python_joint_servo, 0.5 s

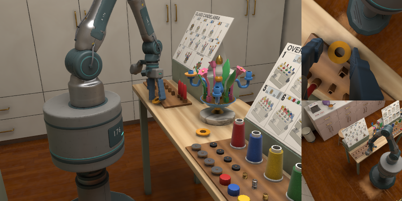R joints -56 24 136 -14 27 11, 241 262 784, 2 -17 -98, -85 52 -11, 66. Torso joints 90. Base. Camera 735 -1112 1330, -32 88 -36, 94 33 -5
arm.servo_j([-0.977, 0.425, 2.380, -0.247, 0.479, 0.188])
arm.gripper.move(0.066)
torso.move(0.090)
base.move(0.000, 0.000, 0.000)

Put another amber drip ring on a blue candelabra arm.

arm.servo_j([-0.974, 0.443, 2.381, -0.255, 0.459, 0.195])
arm.gripper.move(0.046)
